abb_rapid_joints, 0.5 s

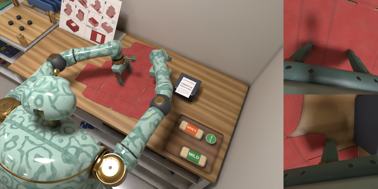R joints 115 13 -104 47 128 -112 66, 705 -206 834, 2 -22 -98, 5 -97 22, 0. L joints 104 10 -79 63 122 -98 -5, 651 0 837, 2 -31 -95, -100 -6 0, 96. Torso joints 149. Base. Camera -15 -395 1821, 51 22 -83, 46 -89 5
T_ROB_R: MoveAbsJ [115.2,13.5,-103.9,46.6,128.1,-111.7,65.7], vmax, fine, tool0;
T_ROB_R: g_MoveTo 0.0;
T_ROB_L: MoveAbsJ [104.2,10.4,-79.3,62.6,122.1,-98.5,-5.5], vmax, fine, tool0;
T_ROB_L: g_MoveTo 95.5;
Set_torso [149.0];
Set_base [0.0,0.0,0.0];

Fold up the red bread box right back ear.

T_ROB_R: MoveAbsJ [118.2,8.8,-105.0,43.4,131.0,-118.4,69.7], vmax, fine, tool0;
T_ROB_L: MoveAbsJ [103.4,10.3,-79.7,62.7,121.2,-97.8,-5.8], vmax, fine, tool0;
T_ROB_L: g_MoveTo 96.0;
Set_base [0.1,0.1,0.0];
